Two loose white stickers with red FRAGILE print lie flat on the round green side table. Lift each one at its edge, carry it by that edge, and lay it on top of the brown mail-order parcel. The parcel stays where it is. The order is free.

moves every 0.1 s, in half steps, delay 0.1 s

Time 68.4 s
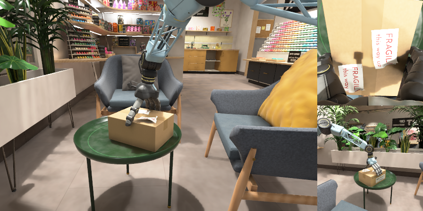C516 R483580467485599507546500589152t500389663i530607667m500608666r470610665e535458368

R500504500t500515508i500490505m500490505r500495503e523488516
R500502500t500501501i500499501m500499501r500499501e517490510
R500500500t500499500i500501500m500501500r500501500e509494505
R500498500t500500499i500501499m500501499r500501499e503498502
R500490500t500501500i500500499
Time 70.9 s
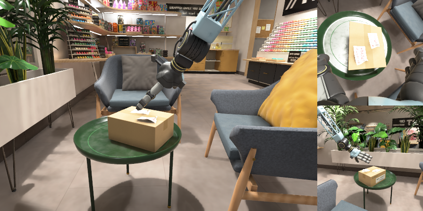C516 R499546447455571555552471580152t500381656i530618660m500618660r470618660e588407365

hold
hold
hold
hold
hold
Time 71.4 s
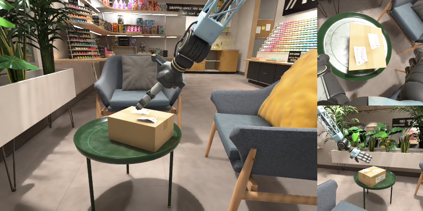C516 R499546447455571554552472580152t500381656i530618660m500618660r470618660e589407365

hold
hold
hold
hold
hold
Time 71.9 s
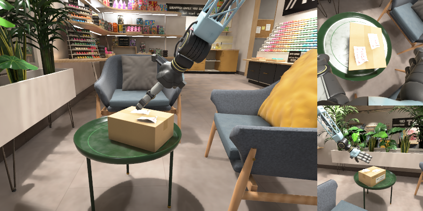C516 R499546447455571554552472580152t500381656i530618660m500618660r470618660e589407365

done
